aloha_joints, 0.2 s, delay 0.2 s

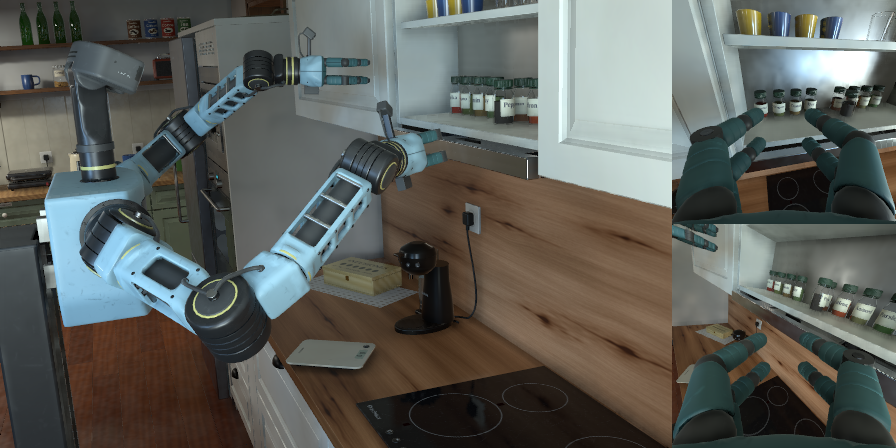R joints 54 63 -25 103 -70 40 -128, 589 -220 1511, 69 73 -3, 71 -66 23, 33, tips 19 -25 130, 19 24 130, -19 24 130, -19 -24 130. L joints 118 48 -80 102 -129 56 -34, 616 149 1640, 98 -21 -7, -21 -98 1, 42, tips 19 29 131, 19 -29 131, -19 -29 131, -19 29 131. Torso joints 925. Camera 73 -1415 1687, 28 93 -22, 95 -30 -6
[2.060, 0.839, -1.389, 1.779, -2.253, 0.981, -0.589, 0.37, 0.019, 0.029, 0.131, 0.019, -0.029, 0.131, -0.019, -0.029, 0.131, -0.019, 0.029, 0.131, 0.940, 1.096, -0.436, 1.800, -1.230, 0.694, -2.231, 0.29, 0.019, -0.025, 0.130, 0.019, 0.024, 0.130, -0.019, 0.024, 0.130, -0.019, -0.024, 0.130, 0.925]

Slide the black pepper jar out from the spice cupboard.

[2.061, 0.852, -1.387, 1.787, -2.254, 0.985, -0.592, 0.37, 0.019, 0.029, 0.131, 0.019, -0.029, 0.131, -0.019, -0.029, 0.131, -0.019, 0.029, 0.131, 1.413, 0.799, -0.767, 1.635, -2.005, 0.745, -1.451, 0.37, 0.019, -0.029, 0.131, 0.019, 0.029, 0.131, -0.019, 0.029, 0.131, -0.019, -0.029, 0.131, 0.925]
